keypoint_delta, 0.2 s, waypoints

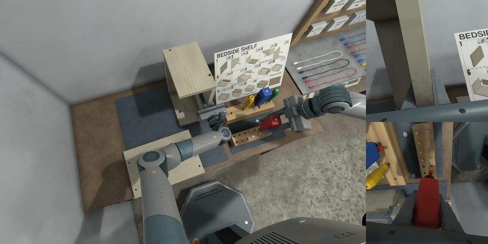R 351 733 254, -46 89 -3, 6 0 -100, 42. L 92 779 467, -32 0 95, 95 0 32, 18. Base. Camera 1810, 0 94 35, 100 0 0

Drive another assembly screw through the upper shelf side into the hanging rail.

R501513501501500490501500510 L500500500485500495519500506
